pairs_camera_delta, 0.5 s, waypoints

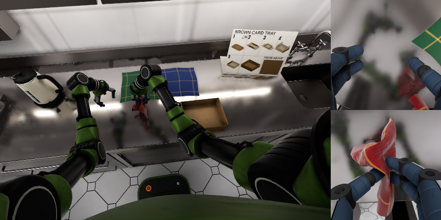R -135 -51 858, 0 49 87, 99 -13 7, 0, tips 0 -8 145, 12 7 147, -12 8 147. L -352 -61 913, 0 49 87, 73 -60 33, 60, tips 0 39 146, 12 -38 147, -12 -38 147. Base. Camera 873, 0 -48 -88

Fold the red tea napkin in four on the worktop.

R: position x=+17 y=+10 z=+22 rotation rx=-0.2 ry=-1.1 rz=+0.1 thumb thumb_x=+0 thumb_y=+31 thumb_z=-20 index index_x=+0 index_y=-25 index_z=-13 middle middle_x=+0 middle_y=-25 middle_z=-14 | L: position x=+0 y=+0 z=+0 grip=+1 thumb thumb_x=+0 thumb_y=+0 thumb_z=+0 index index_x=+0 index_y=-1 index_z=+0 middle middle_x=+0 middle_y=+0 middle_z=+0 | base forward=+0 left=+0 turn_left=+0.0
